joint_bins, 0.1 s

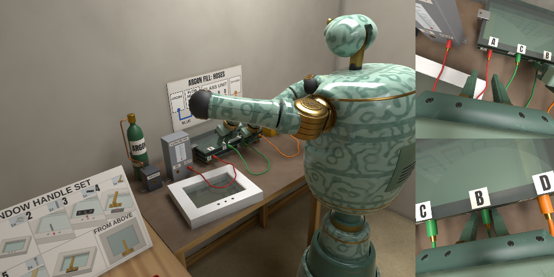R joints 87 2 -115 67 -138 66 -114, 592 -7 53, 49 -1 -87, -2 -100 0, 30. L joints 110 46 -123 118 -142 69 -114, 503 208 167, 50 -1 -86, -1 -100 0, 30. Torso joints 402. Base. Camera -432 928 749, 75 -51 -43, -60 -80 -9

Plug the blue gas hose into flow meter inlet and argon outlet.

137 132 128 141 129 134 130 69 128 126 128 129 124 136 138 89 128 128 128 128
